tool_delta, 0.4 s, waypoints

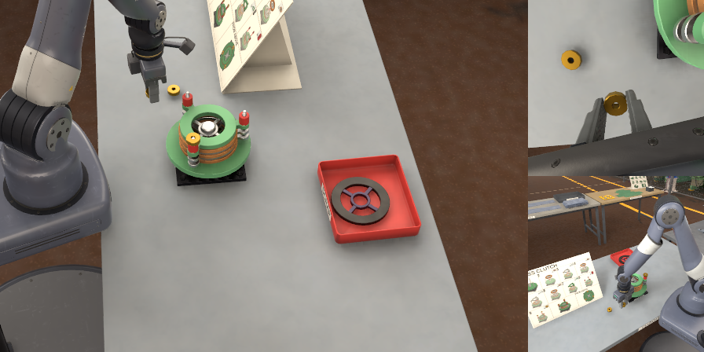R -181 1405 1402, 1 100 0, 32 0 -95, 28. Base. Camera 2277, 4 77 64, 100 -5 0

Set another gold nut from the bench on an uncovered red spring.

R518526426500499429472 B500500500
